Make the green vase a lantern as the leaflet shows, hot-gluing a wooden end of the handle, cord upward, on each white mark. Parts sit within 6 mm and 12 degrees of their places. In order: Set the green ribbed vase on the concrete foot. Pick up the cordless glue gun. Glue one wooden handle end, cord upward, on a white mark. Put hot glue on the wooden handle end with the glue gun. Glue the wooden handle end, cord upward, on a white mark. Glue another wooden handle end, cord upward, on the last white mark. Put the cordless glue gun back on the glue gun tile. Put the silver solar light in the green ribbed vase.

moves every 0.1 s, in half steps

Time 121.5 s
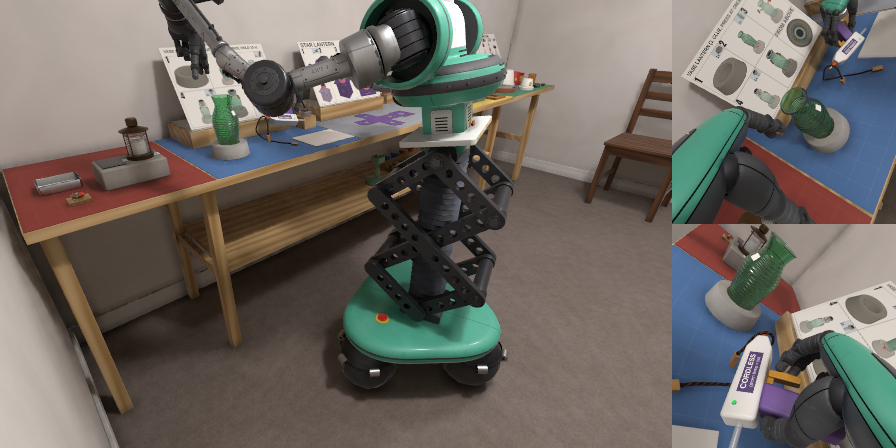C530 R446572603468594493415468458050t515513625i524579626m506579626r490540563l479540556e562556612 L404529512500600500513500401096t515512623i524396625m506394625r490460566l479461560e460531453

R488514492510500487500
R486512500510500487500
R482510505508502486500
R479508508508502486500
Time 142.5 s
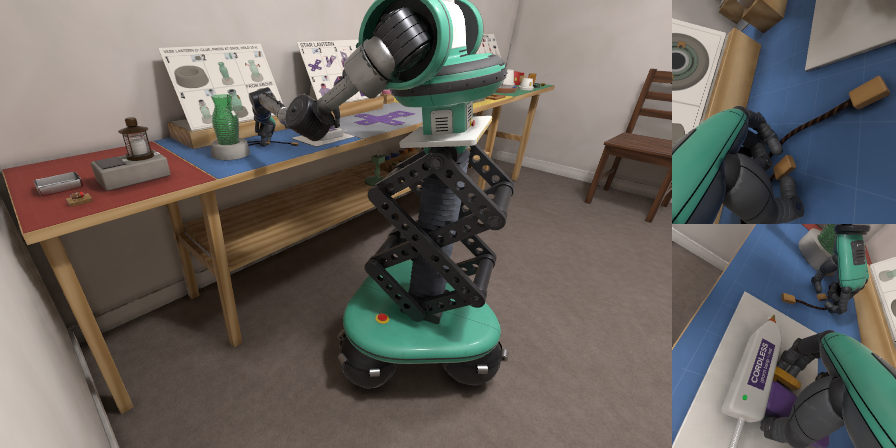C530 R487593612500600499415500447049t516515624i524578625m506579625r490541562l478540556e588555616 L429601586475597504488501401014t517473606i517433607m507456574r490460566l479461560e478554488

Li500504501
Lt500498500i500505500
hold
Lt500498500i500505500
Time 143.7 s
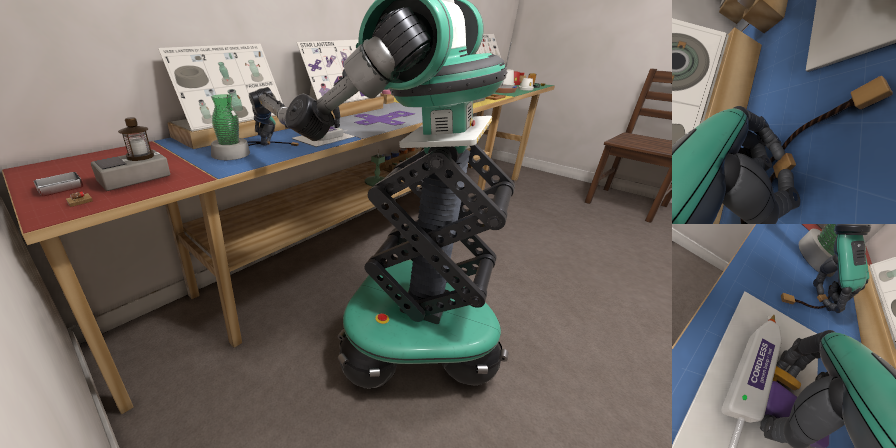C530 R487593612500600499415500447049t516515624i524578625m506579625r490541562l478540556e588555616 L429601586474597504488501401004t518467606i518440607m507456572r490460564l479461557e478554488

Lm500500497r500500497l501499497
Li501505498m500500497
Lm500500497r500500497l500500498
R500494500 L500498497499500501500
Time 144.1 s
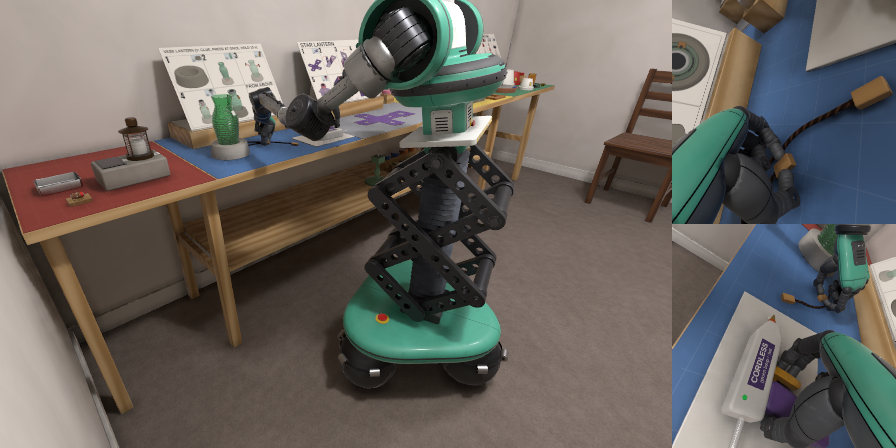C530 R487593612500600499415500447049t516515624i524578625m506579625r490541562l478540556e588555616 L429601586474597504488501401004t518466606i518440607m507456568r490460561l479460554e478554488

R500484500 L500488497m500500497r500499497l500500498
R500464500 L501470496499500504500
R500446500 L503448497499500510500t500496498m500500497r500499498l500499498
R501430499497502497500 L514438480501500520500
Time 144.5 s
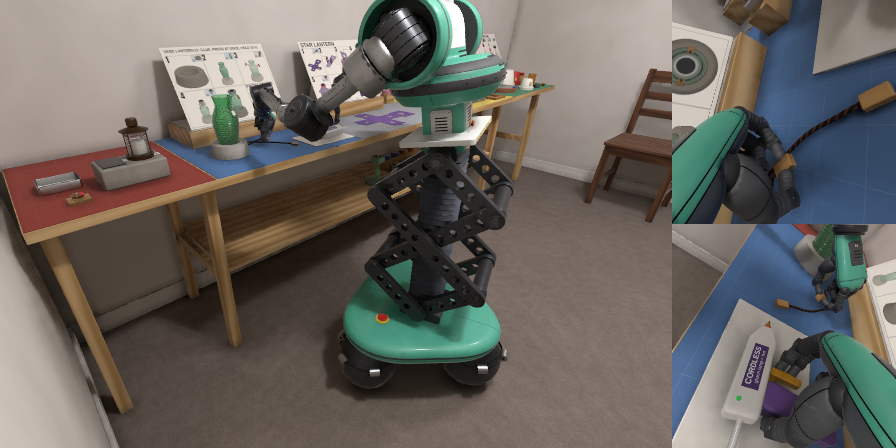C530 R487587612500600499415500447049t516515624i524578625m506579625r490541562l478540556e588553618 L429595585471596503488500401004t518467606i518441607m507456565r491459558l479460552e477553486

R504420498490504490500 L528438455502500530500
R506434500481508485500 L540446434503498535500m500499499r499499499l500499499
R507464501477512481500 L546452428503498538500
R510486501472512477500 L542460427503498538500
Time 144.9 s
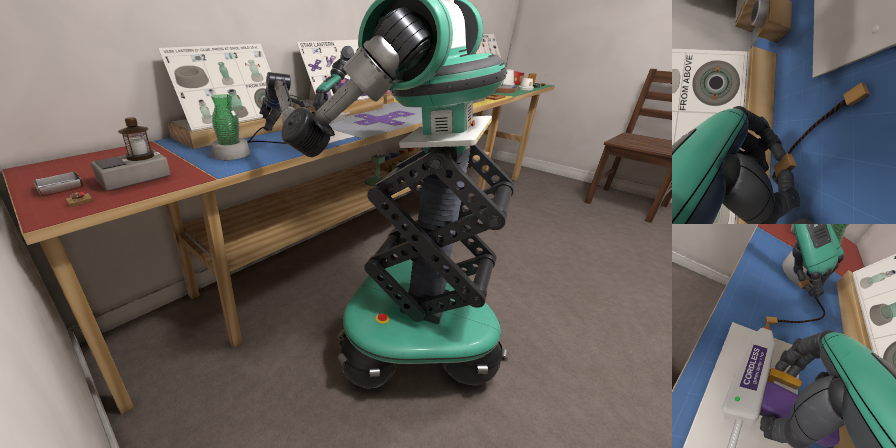C530 R488575611509599488413502451049t516515624i524578625m506579625r490541562l478540556e583550620 L435583574449586505489500401004t517467606i518441607m507455563r490458556l478459551e477560469

R511492502471512478500 L533464427503500538500r500498499
R510492501471514478500 L519472424501498540500
R510492501472514477500 L505482425501498540500
R510492501472514477500 L496488425501498540500
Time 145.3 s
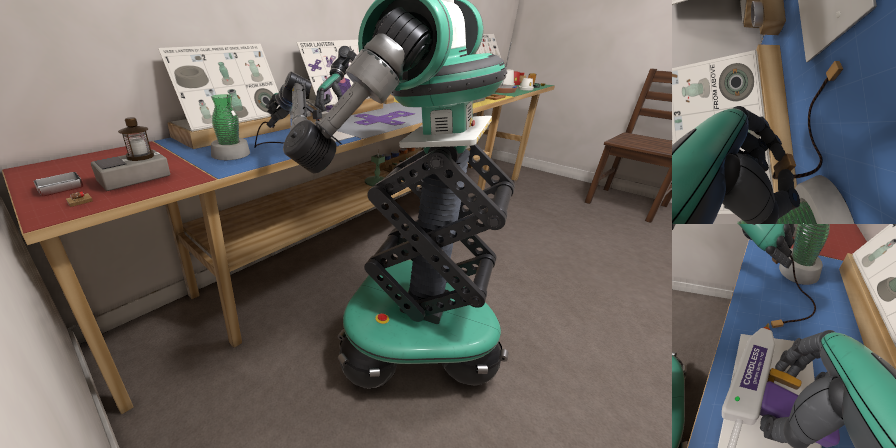C530 R491573611522592467409507458049t516515624i524578625m506579625r490541562l478540556e579550620 L438576559427568507490500400004t517467606i518441607m507455563r490457556l478458551e481562451

R511492502472514477500 L491488425501498540500
R513492501472514477500 L488488425503498541500
R513492501471512478500 L482490428504498539500
R513494501471512478500 L470494436504498539500
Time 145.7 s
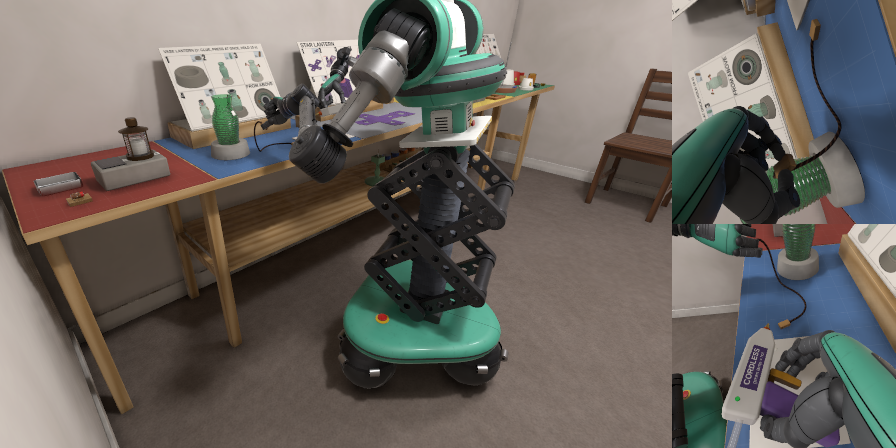C530 R494571610532578447407514465049t516515624i524578625m506579625r490541562l478540556e577550620 L435573544411545507492500400004t517467606i518441607m507455563r490457556l478458551e487561434

R511494502472514477500 L454500443501498540500
R513496501472514477500 L445504448501498540500
R511496500472512477500 L442504451503498538500
R513496498472512477500 L451502459502500532500e528504479
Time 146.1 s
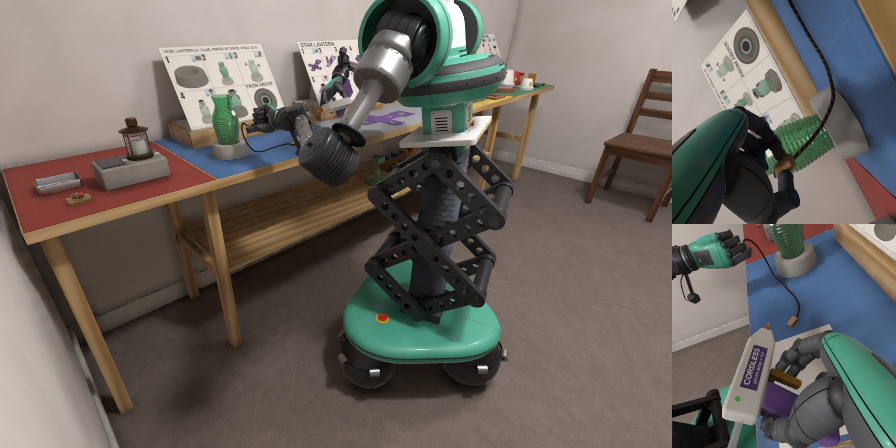C530 R497570610537560429407522470049t516515624i524578625m506579625r490541562l478540556e576551619 L424572533402519507493500400004t517467606i518441607m507455563r490457556l478458551e493559424

R514494500472514477500 L464502469501500525500e522506488
R516494501472514477500 L480502481501500517500e517508497
R514496502471514478500 L493502493
R513496501471512478500
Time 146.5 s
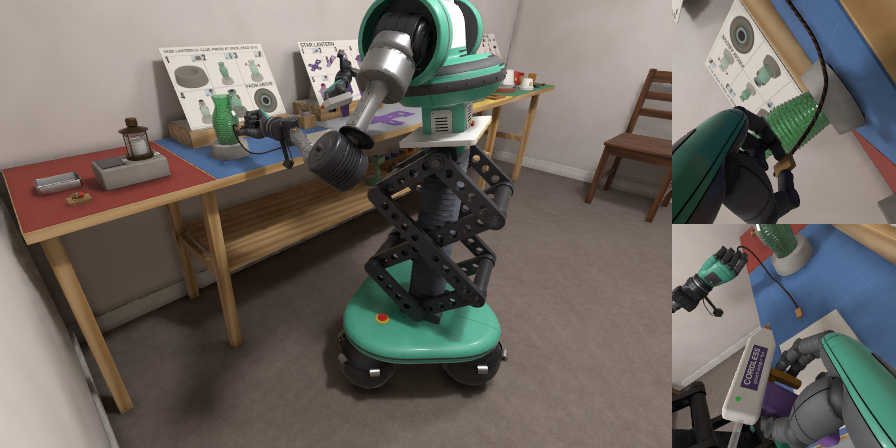C530 R500568610538538415409532474049t516515624i524578625m506579625r490541562l478540556e577552618 L419572528401507507493500400004t517467606i518441607m507455563r490457556l478458551e496560423

R513496498472512477500 L500498500500498500500
R514496497474512478500
R516496498474512478500e521504498
R514496500478512482500e520502499
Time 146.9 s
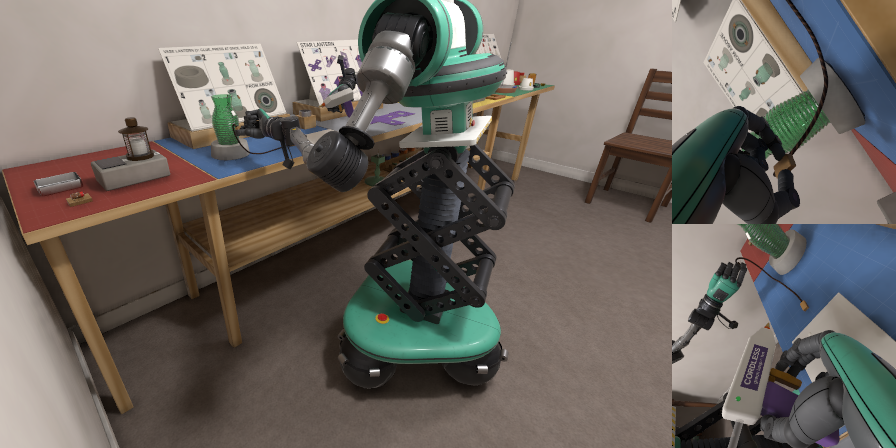C530 R502566609534514407412541474049t516515624i524578625m506579625r490541562l478540556e579554617 L419572528400507507493500400004t517467606i518441607m507455563r490457556l478458551e496560423

R510496498483508486500
R504496498488504492500
hold
hold
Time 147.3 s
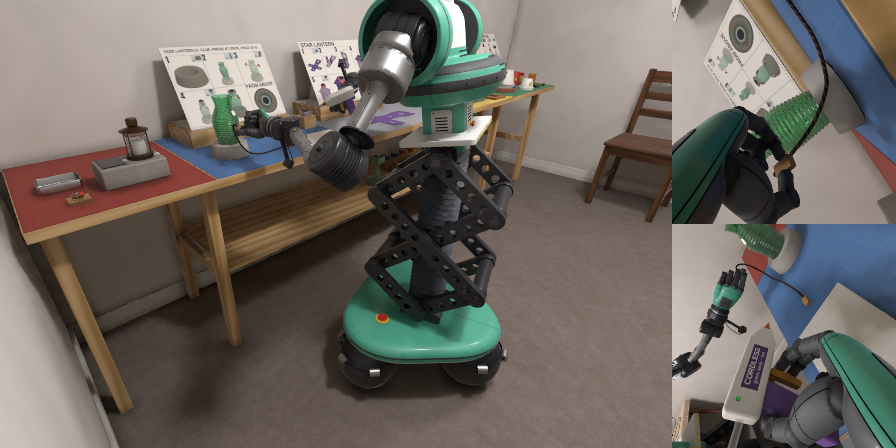C530 R503565609531504405414545474049t516515624i524578625m506579625r490541562l478540556e581554617 L419572528400507506493500400004t517467606i518441608m507455563r490457556l478458551e496560423

R501500499
hold
R488498486500504500500
R471496470500508500500
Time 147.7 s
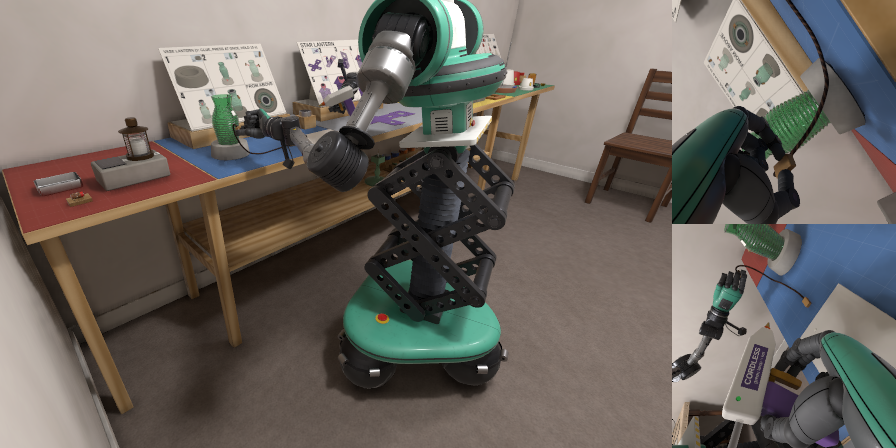C530 R502565607529504404414545475049t516515624i524578625m506579625r490541562l478540556e581555617 L419572528400507506493500400004t517467606i518441608m507455563r490457556l478458551e496560423

R452496449497510500500
R439496434496514499500
R430494423496516499500
R428494422497516500500
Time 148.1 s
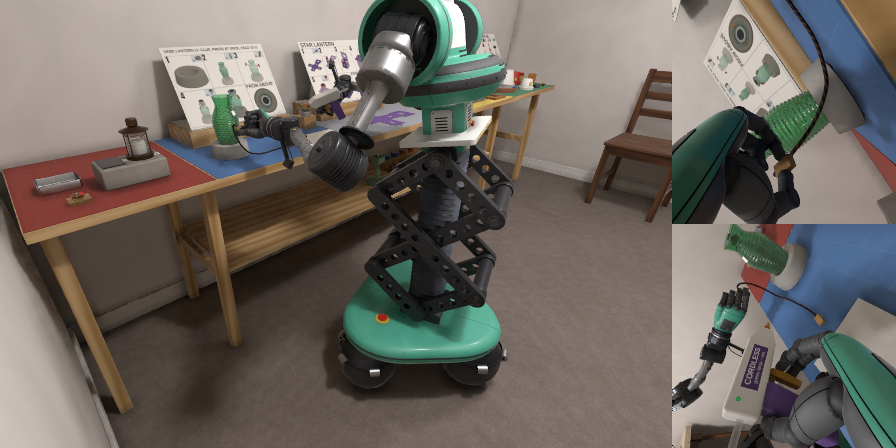C530 R488564593520501402412545482049t516515624i524578625m506579625r490541562l478540556e579559613 L419572528400507506494500400004t517467606i518441608m507455563r490457556l478458551e496560423

R427494423499516499500
R427494423497518497500
R427492423496518499500
R427494423496518499500
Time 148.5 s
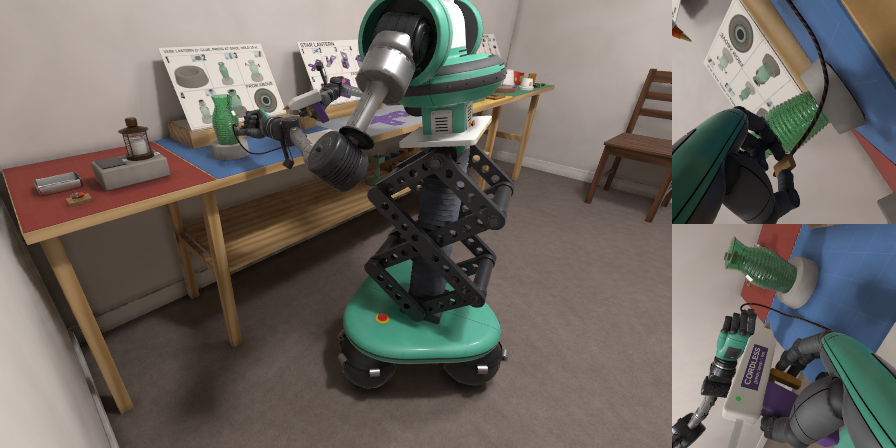C530 R473563577509498400411545491049t516515624i524578625m506579625r490541562l478540556e573564607 L419572528400507506494500400004t517467606i518441608m507455563r490457556l478458551e496560423

R427494423497518500500
R425494422497516500500
R430494423499516499500
R431494427497516497500e464506474
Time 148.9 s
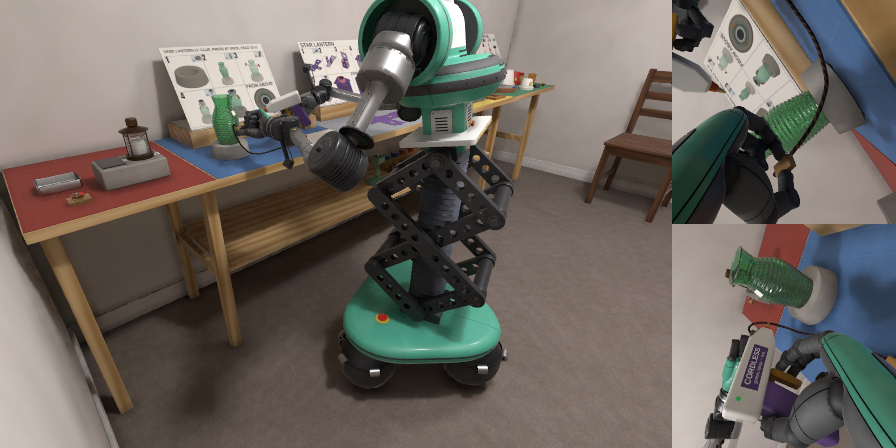C530 R458562562499496400411546499049t516515624i524578625m506579625r490541562l478540556e565567601 L419572528400507506494500400004t517467606i518441608m507455563r490457556l478458551e496560423

R444494439499514499500
R459496456499512499500
R472498471
R481498479499506501500
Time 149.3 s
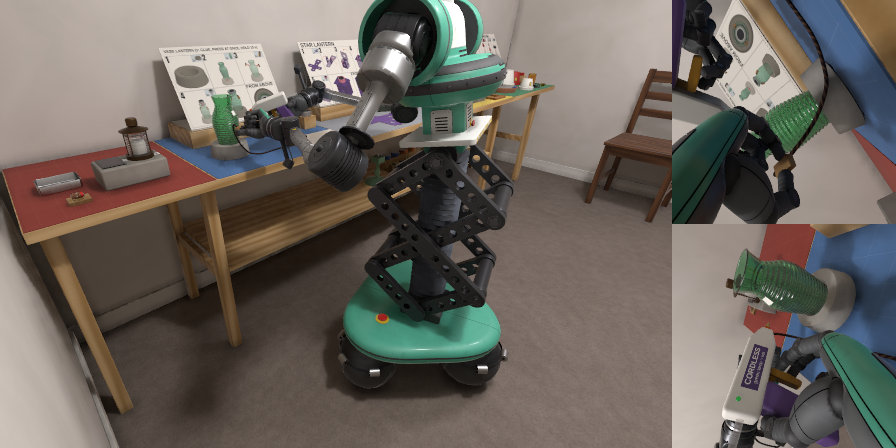C530 R449561553492495400412547504049t516515624i524578625m506579625r490541562l478540556e559568597 L419572528400507506493500400004t517467606i518441608m507455563r490457556l478458551e496560423

R490498488
R497498494500502500500
hold
hold
hold
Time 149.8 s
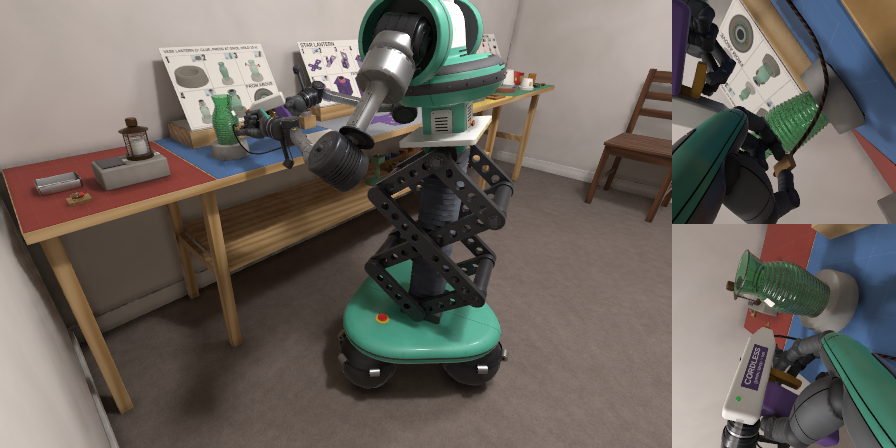C530 R448561552491494401412547505049t516515624i524578625m506579625r490541562l478540556e559568596 L419572528400507507493500400004t517467606i518441608m507455563r490457556l478458551e496560423

hold
R489498498496506502500
R477498495492512503500
R476498494492512503500
R480498495493510502500
